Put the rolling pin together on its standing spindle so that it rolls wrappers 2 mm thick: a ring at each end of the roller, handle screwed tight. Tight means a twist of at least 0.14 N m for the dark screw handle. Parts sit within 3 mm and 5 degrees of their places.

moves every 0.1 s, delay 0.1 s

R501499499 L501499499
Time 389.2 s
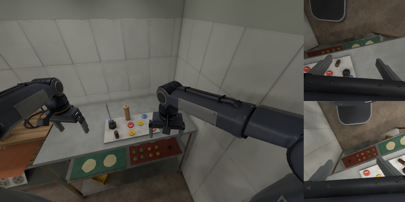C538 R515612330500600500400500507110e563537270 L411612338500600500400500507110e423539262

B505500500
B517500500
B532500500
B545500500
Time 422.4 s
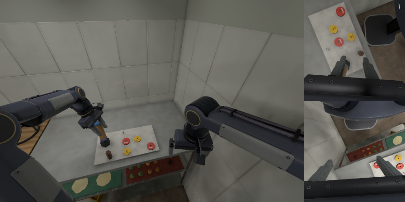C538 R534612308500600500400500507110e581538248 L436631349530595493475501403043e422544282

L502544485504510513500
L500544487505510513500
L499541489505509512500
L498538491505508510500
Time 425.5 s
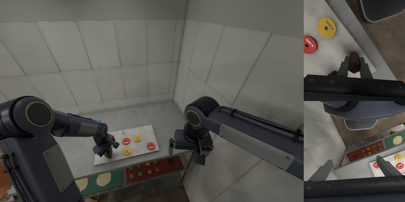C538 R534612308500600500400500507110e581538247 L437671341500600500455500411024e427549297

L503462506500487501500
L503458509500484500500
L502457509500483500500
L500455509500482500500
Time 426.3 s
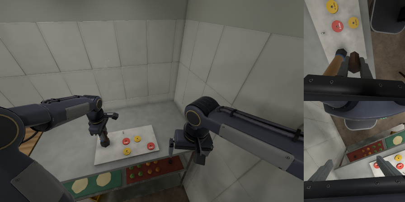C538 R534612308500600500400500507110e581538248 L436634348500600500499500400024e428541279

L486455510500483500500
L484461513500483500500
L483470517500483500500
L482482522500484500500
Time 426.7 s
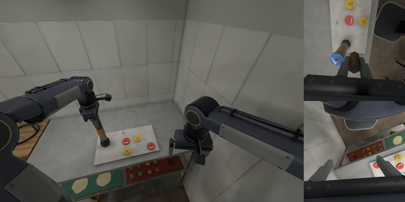C538 R534612309500600500400500507110e581538248 L430616354500600500525500403024e428540277

L483492523500487500500
L486498519500490500500e499508520
L491501513500493501500
L495501507
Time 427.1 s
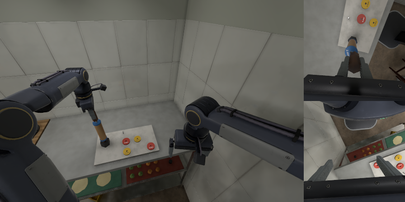C538 R534612308500600500400500507110e581538247 L423613363500600499542499409024e429543285

hold
hold
hold
L501500499
L501502499
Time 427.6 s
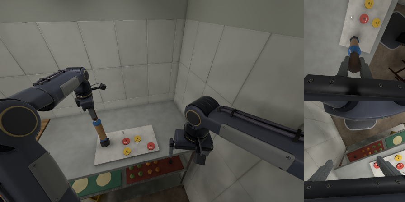C538 R534612308500600500400500507110e581538247 L422613364500600500544500410024e429543287

L502504499
L502504499
L501504498
L500505498
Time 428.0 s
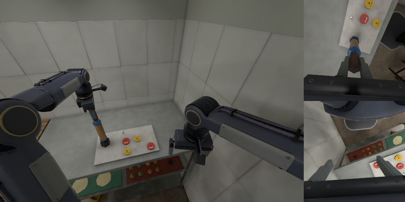C538 R534612308500600500400500507110e581538247 L423615364500600500543500410024e429544287

L500505499
L500505499
L500505499
L500504499
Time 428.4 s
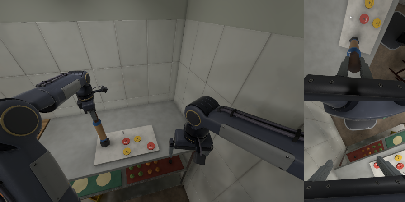C538 R534612308500600500400500507110e581538247 L423618364500600500543500410024e429544287

L500499499
hold
hold
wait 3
L501499499500501500500
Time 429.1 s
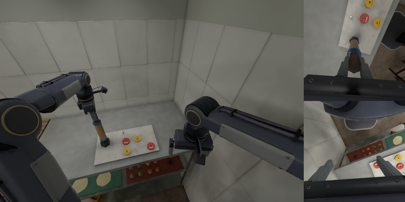C538 R534612308500600500400500507110e581538247 L423618364500600500543500410024e429544288

L501499499500509500500
L501500499500521500500
L500500499500536500500
L500500499500548500500
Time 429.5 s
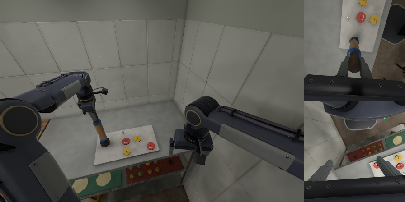C538 R534612308500600500400500507110e581538247 L423618364500600500523500403024e428544288

L500500499500553500500
L500500499500555500500
L500500499500554500500
L501500499500555500500
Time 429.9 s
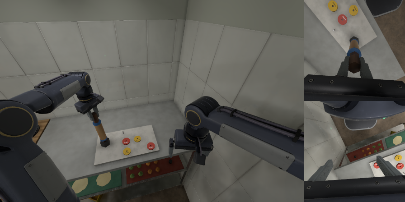C538 R534612308500600500400500507110e581538248 L423618364500600500446500416024e426545287

L501500499500554500500
L501500499500554500500
L500500499500553500500
L500500499500554500500
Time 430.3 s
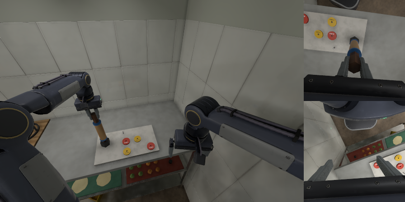C538 R534612308500600500400500507110e581538248 L423618364499600500401499483024e424545287

L500500499500554500500
L500500499500554500500
L501500499500555500500
L501500499500554500500
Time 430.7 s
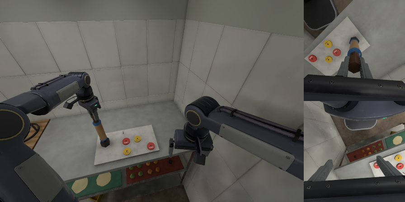C538 R534612308500600500400500507110e581538248 L423618364500600500421500561024e421546287

L501500499500554500500
L500500499500555500500
L500500499500554500500
L500500499500555500500
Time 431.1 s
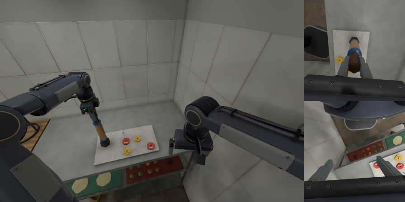C538 R534612308500600500400500507110e581538248 L423618364500600500489500599024e419547287

L501500499500555500500
L501500499500555500500e491505500
L500500499500554500500
L500500499500552500500
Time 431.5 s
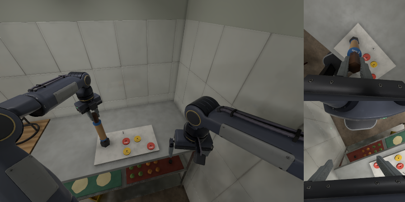C538 R534612308500600500400500507110e581538248 L423618364500600500566500575024e416549287

L500500499500540500500
L501500499500525500515
L500500499500513500500
hold
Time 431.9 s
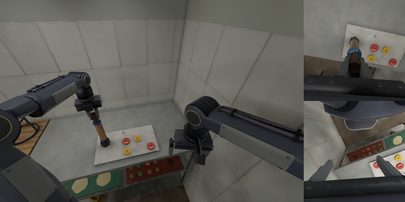C538 R534612308500600500400500507110e581538248 L423618364500600500595500532024e414550287

L501500499500497500500
L501500499500488500500
L501499499500470500500
L500498498501454500500
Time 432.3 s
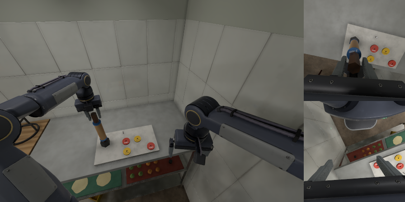C538 R534612308500600500400500507110e581538247 L423619364500600499590500543039e414550287

L500499498501446500500
L500499499500445500500
L501499499500445500500
L500499499500444500500
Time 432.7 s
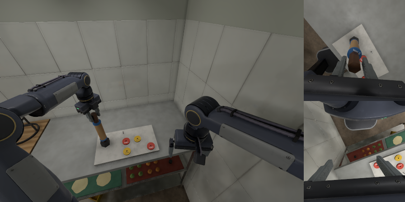C538 R534612308500600500400500507110e581538248 L423619364500600500531500595039e417548287

L500499499500444500500
L501499499500445500500
L501499499500445500500
L500499499500445500500
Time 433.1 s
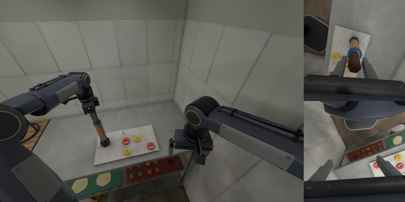C538 R534612308500600500400500507110e581538247 L423619364500600500450500587039e419547287

L500499499500444500500
L501499499500446500500
L501499499500445500500
L500499499500445500500
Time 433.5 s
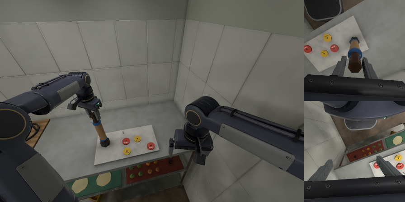C538 R534612308500600500400500507110e581538247 L423619364500600500402500521039e422546287

L500500499500446500500
L500500499500444500500
L500499499501445500500
L500499498501445500500
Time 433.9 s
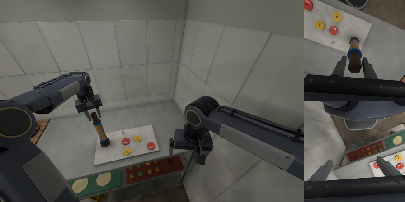C538 R534612308500600500400500507110e581538247 L423619364500600500419500441039e425545287

L501499498500446500500e502499501
L501499499500445500500
L500500499500445500500
L501499499500445500500
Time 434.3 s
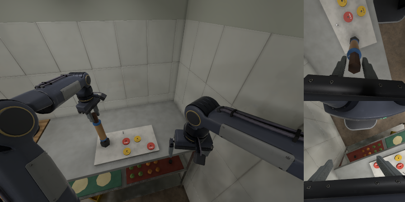C538 R534612308500600500400500507110e581538247 L423619364500600500489500401039e427544287

L500499499500445500500
L500499499501448500500
L500499499501462500500
L501499499500477500461
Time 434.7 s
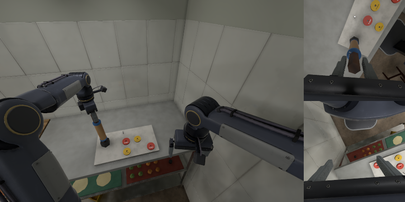C538 R534612308500600500400500507110e581538247 L423619364500600500562500422039e429544288

L500499499500489500500
L500499499500496500500
hold
hold
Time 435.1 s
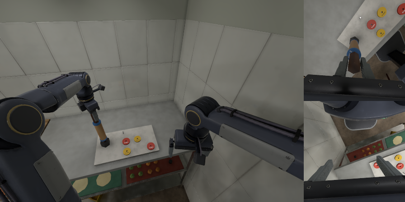C538 R534612308500600500400500507110e581538247 L423619364500600500574500433025e430543288

hold
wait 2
L500499499500524500500
L500499499500547500500
L500500499500555500500
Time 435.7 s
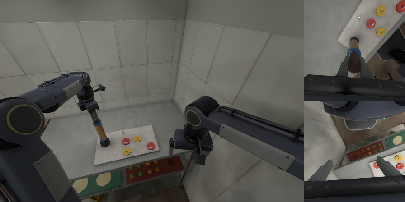C538 R534612308500600500400500507110e581538247 L423619364500600499563500423024e430544288

L500499499500555500500
L500499499500554500500
L501499499500556500500
L501499499501555500500
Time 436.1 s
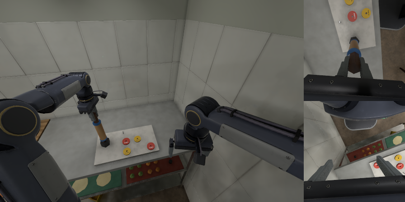C538 R534612308500600500400500507110e581538247 L423619364500600499485499401024e427544288

L501499499501555500500
L500499499500555500500
L500499499500556500500
L501499499500555500500
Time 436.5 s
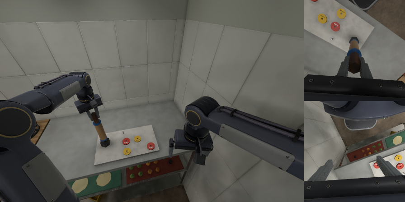C538 R534612308500600500400500507110e581538248 L423619364499600500417499444024e425545287

L501499499500555500500
L500499499500555500500
L500499499500555500500
L501499499500555500500
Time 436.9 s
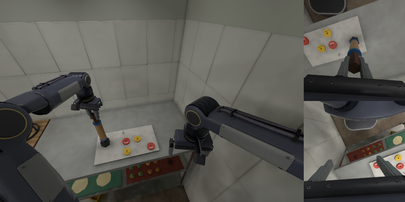C538 R534612308500600500400500507110e581538247 L423619364500600500403500524024e422546287

L501499499500555500500
L501499499500555500500
L501499499500556500500e491505500
L501499499500556500500
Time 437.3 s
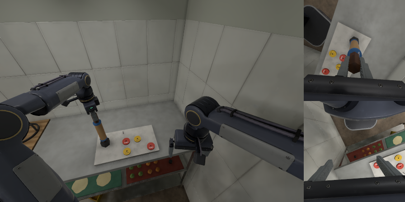C538 R534612308500600500400500507110e581538247 L423619364500600500452500588024e420547287

L500499499500555499500
L500499498500556500500
L501499498500555500500
L501499499500556500500
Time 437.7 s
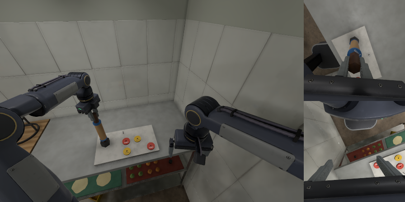C538 R534612308500600500400500507110e581538247 L423619364500600500534500594024e417548287

L500499499500554500500
L500499499500542500500
L501499499500531500515
L501499499500517500500
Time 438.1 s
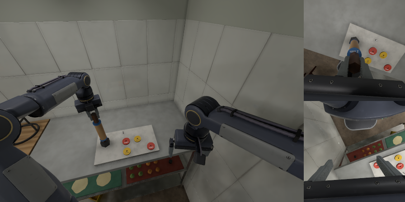C538 R534612308500600500400500507110e581538247 L423619364500600500589500545024e414550287

hold
L500499498500497500500
L500500499500488500500
L501500499500470500500
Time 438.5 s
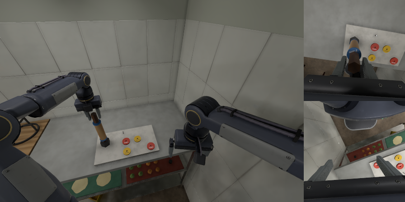C538 R534612308500600500400500507110e581538247 L423619364500600500595500532039e414550287

L501499499500454500500
L500499499500446500500
L500499499500444500500
L501499499500444500500
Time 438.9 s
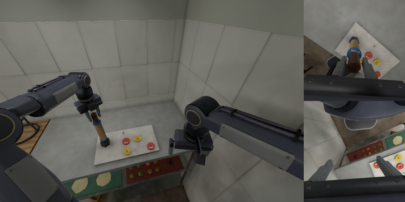C538 R534612308500600500400500507110e581538247 L423619364500600500559500580039e416549287

L501499499500444500500
L500499499500444500500
L500499498500445501500
L501499498500444501500
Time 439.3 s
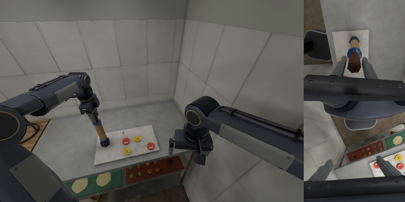C538 R534612308500600500400500507110e581538247 L423619364501600500480500598039e419547287

L501499499500445500500
L500499499500445500500
L500499499500445500500
L500499499501446500500
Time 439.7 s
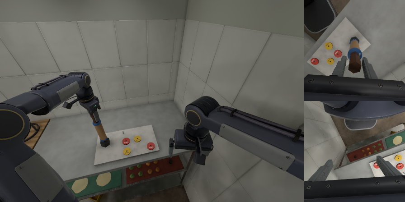C538 R534612308500600500400500507110e581538247 L423619364500600500413500550039e422546287

L500499499501445500500
L500499499500444500500
L501499499500445500500e502500502
L501500499500444500500
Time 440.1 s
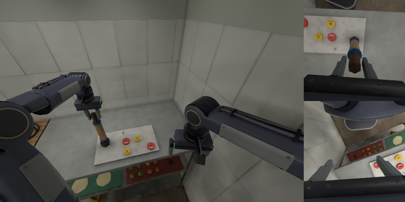C538 R534612308500600500400500507110e581538248 L423619364500600500405500470039e424545287

L500500498500445500500
L500499499500444499500
L500499499500444500500
L500499499500444500500
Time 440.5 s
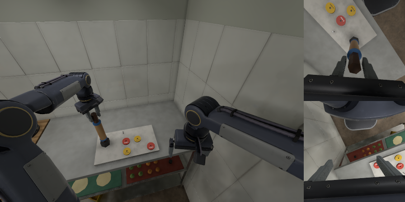C538 R534612308500600500400500507110e581538247 L423619364500600500458500409039e426545287

L501499499501445500500
L500499499501444500500
L501499499500448500500
L501499499500461500500
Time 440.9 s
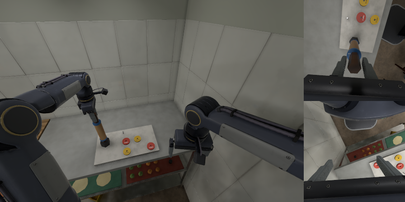C538 R534612308500600500400500507110e581538247 L423619364500600500540500408039e429544288

L500499499500477500461
L500499498500489500500
hold
L500499499
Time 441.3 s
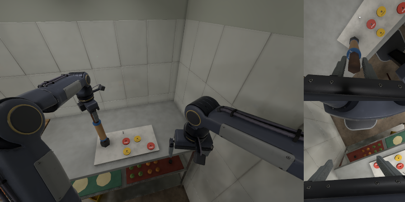C538 R534612308500600500400500507110e581538247 L423619364500600499573499432039e430543288

hold
hold
hold
hold
L500499499500523500500
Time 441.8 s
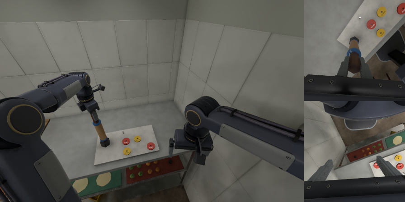C538 R534612308500600500400500507110e581538247 L423619364500600499573499432024e430543288

L500499499500546500500
L500499499500554500500
L501499499501554500500
L501499499501555500500
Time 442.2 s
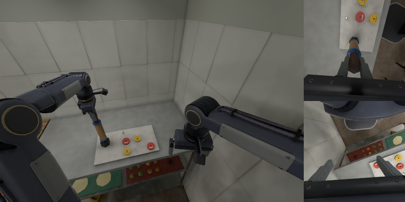C538 R534612308500600500400500507110e581538247 L423619364500600499517499401024e429544288

L501499499500555500500
L500499499500556500500
L500499499500555500500
L501499499500556500500
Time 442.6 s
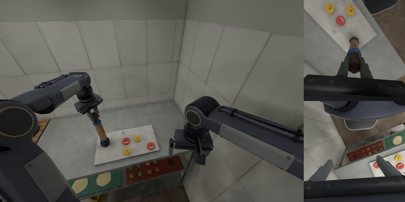C538 R534612308500600500400500507110e581538247 L423619364500600500439500421024e426545287

L501499499500556500500
L501499499500555500500
L500499499500555500500
L500499499500555500500
